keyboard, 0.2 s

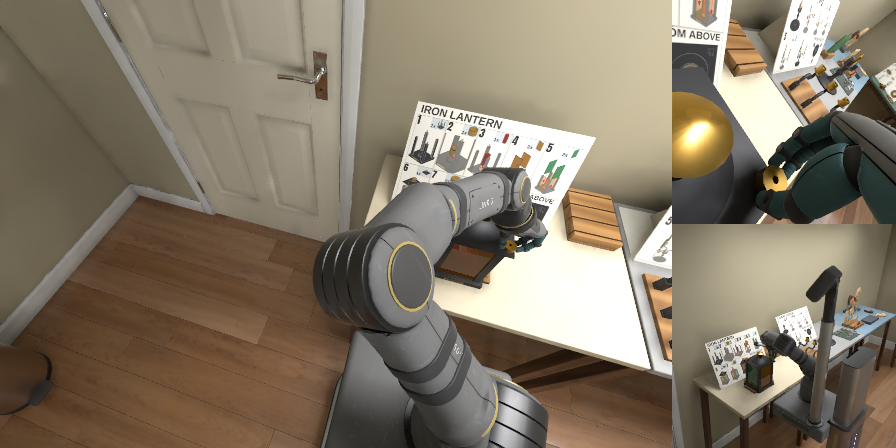R 363 550 317, 0 100 0, 100 0 -5, 19, tips 12 23 105, 20 55 105, 5 54 105. Base. Head 16 56. Camera 748, 0 83 56, 100 0 0

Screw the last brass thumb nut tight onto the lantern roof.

> f1 w1 e23 x15
